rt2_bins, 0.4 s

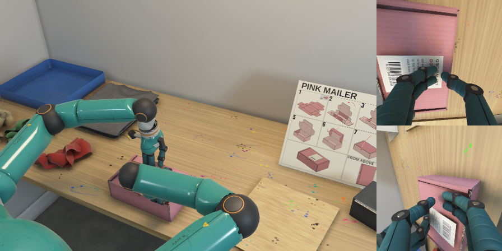R 528 -15 93, 65 14 -75, -73 -15 -67, 13, tips 0 -16 145, 12 13 146, -12 14 146. L 589 79 92, 14 2 -99, 98 14 14, 7, tips 0 12 145, 12 -12 147, -12 -12 147. Base. Camera -125 -661 954, 63 53 -57, 62 -78 -4

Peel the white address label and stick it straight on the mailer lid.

0 128 128 128 128 128 128 218 128 128 128 128 129 129 128 129 128 127 115 129 128 128 128 222 128 128 128 128 129 128 128 129 127 128 128 128
